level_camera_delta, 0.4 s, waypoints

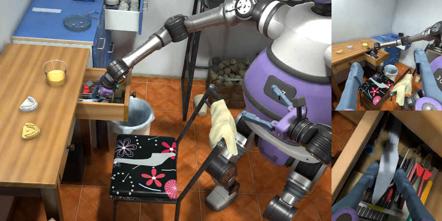R -218 1112 1283, -49 87 9, -25 -23 94, 31. L 320 682 818, -60 7 80, 73 -37 57, 100. Camera 1155, 5 67 74, 100 -8 0

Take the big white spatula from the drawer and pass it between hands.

R598422508484496488490 L500500500
